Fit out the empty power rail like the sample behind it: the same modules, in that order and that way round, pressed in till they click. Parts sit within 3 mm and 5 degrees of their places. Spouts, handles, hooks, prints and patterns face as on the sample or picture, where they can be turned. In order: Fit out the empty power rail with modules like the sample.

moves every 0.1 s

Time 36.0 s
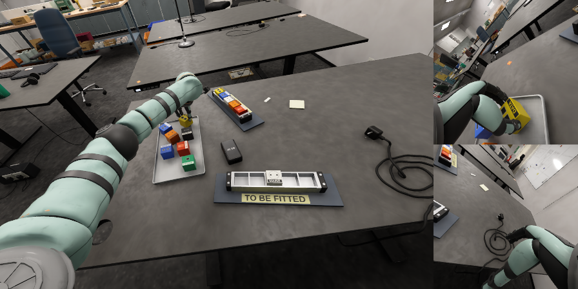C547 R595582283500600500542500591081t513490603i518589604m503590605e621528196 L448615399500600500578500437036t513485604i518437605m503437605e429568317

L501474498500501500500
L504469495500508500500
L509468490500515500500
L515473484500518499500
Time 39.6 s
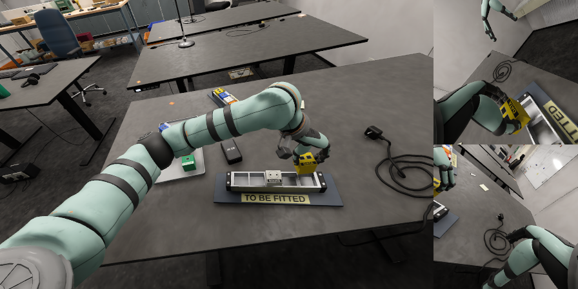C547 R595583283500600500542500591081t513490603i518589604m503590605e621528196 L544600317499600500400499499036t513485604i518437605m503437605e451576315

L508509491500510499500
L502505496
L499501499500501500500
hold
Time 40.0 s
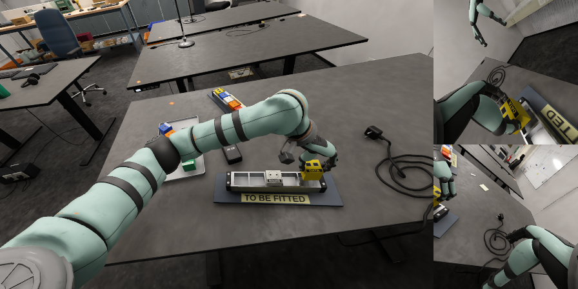C547 R595582283500600500542500591081t513490603i518589604m503590605e621528196 L547603315500600500400500508036t513485604i518437605m503437605e453578314

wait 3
L498498500
Lt501470491m501511497
L498498500
hold
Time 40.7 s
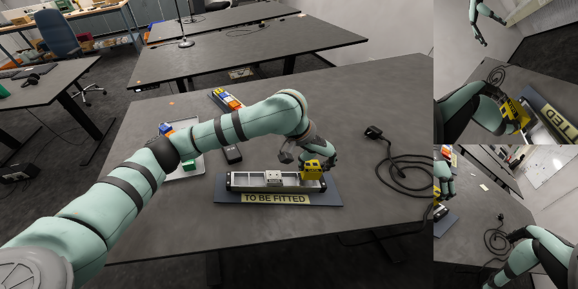C547 R595583283500600500542500591081t513490603i518589604m503590605e621528196 L546603315500600500400500508036t512485604i518437605m504437605e453578314

hold
hold
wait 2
L499499497502500497500
L499500494504499495500
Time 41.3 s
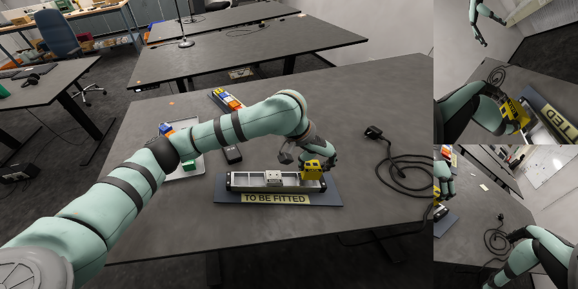C547 R595583283500600500542500591081t513490603i518589604m503590605e621528196 L546603315502600501400501508036t512485604i518437605m504437605e452579314

L498502495505499495500
L497505497504500495500
L498507498504500496500t504470491e495516494
L498508499504500496500
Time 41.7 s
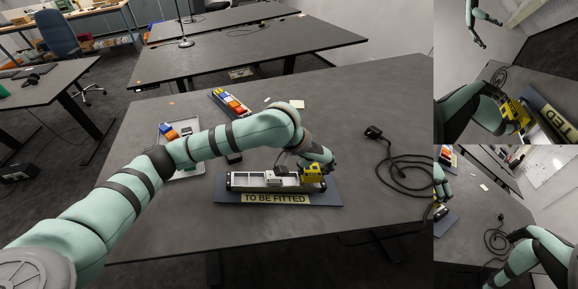C547 R595582283500600500542500591081t513490603i518589604m503590605e621528196 L546606313509599508401508508036t512485604i518437605m504437605e449584312

L498506499
L498502499
L497500497
L496500496
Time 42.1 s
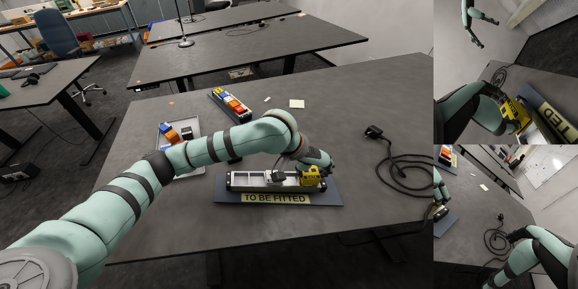C547 R595582283500600500542500591081t513490603i518589604m503590605e621528196 L546608313511599510401510508036t513485604i518437605m504437605e448587311

L497500498499500501500
L499501499497500503500
L500502501496500504500
L501503502496500504500
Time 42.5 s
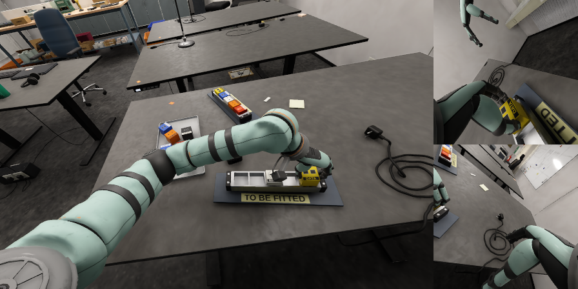C547 R595582283500600500542500591081t513490603i518589604m503590605e621528196 L545609313507600506401507508036t512485604i518437605m504437605e449586311

L501503501497500504500
L501502501497500504500
hold
hold
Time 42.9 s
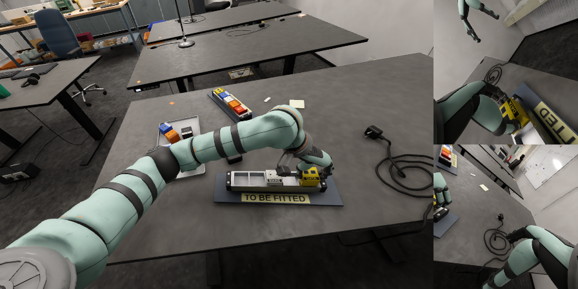C547 R595582283500600500542500591081t513490603i518589604m503590605e621528196 L546610314502600502400502508036t513485604i518437605m504437605e452584312

L499505501
L500509502
L500511502
L499509501
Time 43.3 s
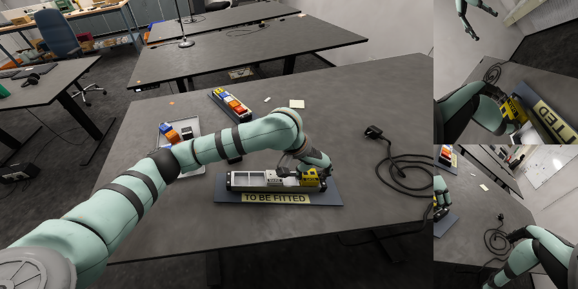C547 R595582283500600500542500591081t513490603i518589604m503590605e621528197 L547612314502600502400502508036t513486604i518438605m504437605e452585312

L499511502
L500513502
L500514503
L500515503
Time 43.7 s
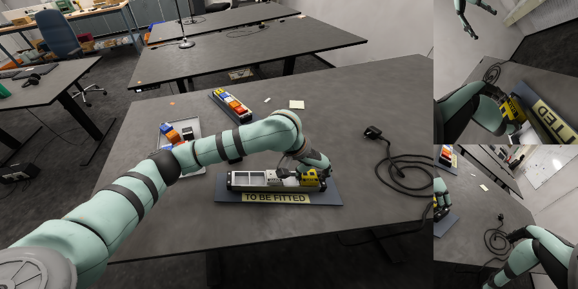C547 R595582284500600500542500591081t513490603i518589604m503590605e621529198 L547614315502600502400502508036t513486604i518438605m504438605e453587312

hold
hold
hold
L498503500
L497498499
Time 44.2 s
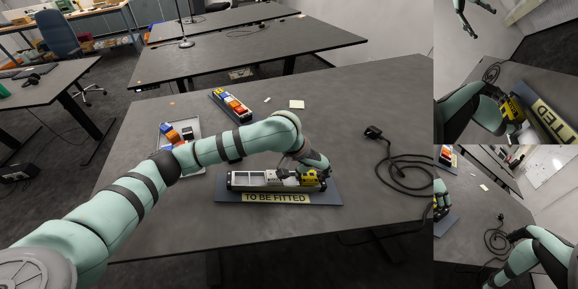C547 R595583284500600500542500591081t513490603i518589604m503590605e621529197 L547614315502600502400502508036t513486604i518438605m504438605e452586312

L497496499
L497495498
hold
hold
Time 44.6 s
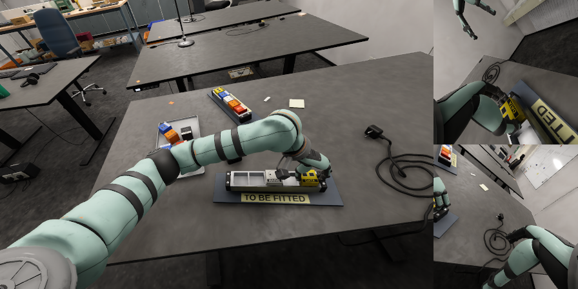C547 R594582283500600500542500591081t513490603i518589604m503590605e620528196 L546613313502600502400502508036t513486604i518438605m504437606e451586311

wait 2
L498498499t502477494i499515496m500509497
L498500499t500492499i500505499m500503499
Lt500501500i500499500m500499500
L499499499i500499500m500499500
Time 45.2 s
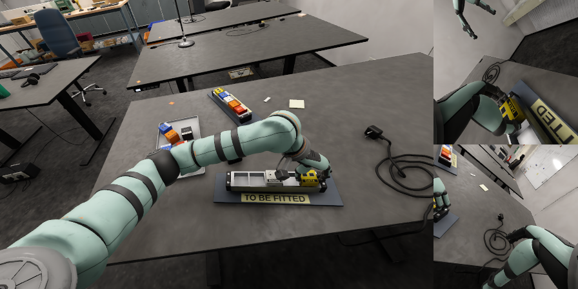C547 R594582283500600500542500591081t513490603i518589604m503590605e621528196 L546614314502600502400502507038t513486604i518436605m504436606e451586311

L499498499t501502500i500499500m500499500
L498497499t501502500i500498500m500498500
Lt500506500i500495500m500495500
L499495499t500509500i500489500m500489500
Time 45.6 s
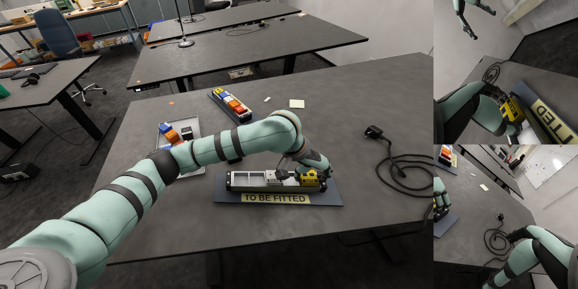C547 R594582283500600500542500591081t513490603i518589604m503590605e621528196 L546613313502600502400502507044t513489605i518433605m504433606e451586311

L499488500t500509500
L497481501t500506500i500494500
L488474506500497500500m500498500
L478471513500493500500t500501500
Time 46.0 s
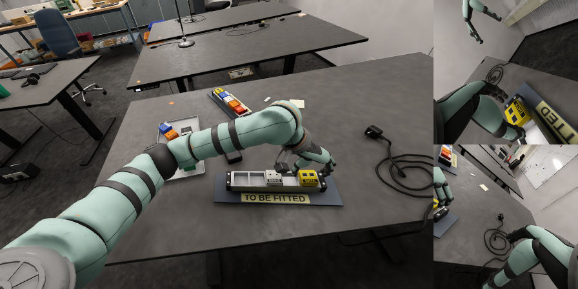C547 R594582283500600500542500591081t513490603i518589604m503590605e620528196 L544606315502600502400502506061t513498605i518424606m504424606e449581313

L466477520499491500500
L458486525499491500500
L456493527499491500500
L456496527500491500500t500499500e462499496
